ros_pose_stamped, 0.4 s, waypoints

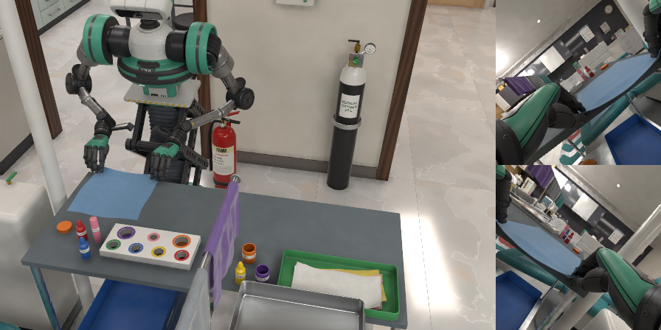R 416 -103 12, 61 11 -79, 77 14 62, 0, tips 15 40 126, 21 52 126, 4 52 127, -13 48 122, -28 50 109. L 415 109 13, 61 -10 -78, -77 15 -62, 0, tips 15 -38 126, 22 -54 127, 4 -49 126, -13 -48 122, -28 -50 109. Base. Camera 1762 708 1115, -79 -15 -59, -19 98 1
right_pose: {position: {x: 0.4155, y: -0.1029, z: 0.0124}, orientation: {x: 0.608, y: 0.724, z: 0.251, w: 0.210}}
right_gripper: {position: 0.0000}
right_thumb: {thumb_x: 0.0145, thumb_y: 0.0402, thumb_z: 0.1260}
right_index: {index_x: 0.0214, index_y: 0.0516, index_z: 0.1259}
right_middle: {middle_x: 0.0035, middle_y: 0.0519, middle_z: 0.1265}
right_ring: {ring_x: -0.0127, ring_y: 0.0476, ring_z: 0.1220}
right_little: {little_x: -0.0278, little_y: 0.0503, little_z: 0.1091}
left_pose: {position: {x: 0.4152, y: 0.1094, z: 0.0125}, orientation: {x: -0.604, y: 0.726, z: -0.249, w: 0.215}}
left_gripper: {position: 0.0000}
left_thumb: {thumb_x: 0.0153, thumb_y: -0.0376, thumb_z: 0.1262}
left_index: {index_x: 0.0217, index_y: -0.0540, index_z: 0.1267}
left_middle: {middle_x: 0.0041, middle_y: -0.0492, middle_z: 0.1264}
left_ring: {ring_x: -0.0127, ring_y: -0.0475, ring_z: 0.1220}
left_little: {little_x: -0.0279, little_y: -0.0502, little_z: 0.1092}
base: {forward: 0.0000, left: 0.0000, turn_left: 0.000}

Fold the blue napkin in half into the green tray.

right_pose: {position: {x: 0.4156, y: -0.1029, z: 0.0118}, orientation: {x: 0.608, y: 0.724, z: 0.251, w: 0.210}}
right_thumb: {thumb_x: 0.0173, thumb_y: 0.0648, thumb_z: 0.1177}
right_index: {index_x: 0.0202, index_y: 0.0388, index_z: 0.1211}
right_middle: {middle_x: 0.0044, middle_y: 0.0449, middle_z: 0.1226}
right_ring: {ring_x: -0.0126, ring_y: 0.0467, ring_z: 0.1218}
right_little: {little_x: -0.0277, little_y: 0.0486, little_z: 0.1091}
left_pose: {position: {x: 0.4151, y: 0.1093, z: 0.0105}, orientation: {x: -0.604, y: 0.726, z: -0.248, w: 0.214}}
left_thumb: {thumb_x: 0.0171, thumb_y: -0.0620, thumb_z: 0.1172}
left_index: {index_x: 0.0193, index_y: -0.0387, index_z: 0.1206}
left_middle: {middle_x: 0.0050, middle_y: -0.0432, middle_z: 0.1227}
left_ring: {ring_x: -0.0127, ring_y: -0.0476, ring_z: 0.1220}
left_little: {little_x: -0.0279, little_y: -0.0498, little_z: 0.1091}
